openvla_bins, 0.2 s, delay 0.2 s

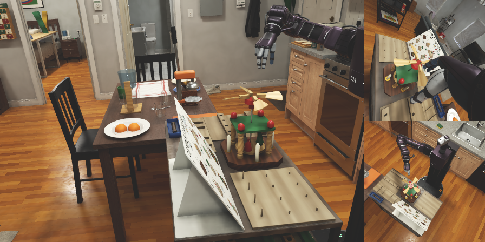R 331 -223 1131, 4 92 39, -65 33 -69, 75, tips 13 -4 105, 20 83 106, 5 83 106, -8 34 55, -18 34 49. Base. Camera 617, -5 -91 -40

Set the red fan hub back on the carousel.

128 128 128 128 128 128 236 128 128 128 128 128 128 128 128 128 128 128 128 128 128 128 128 128 128
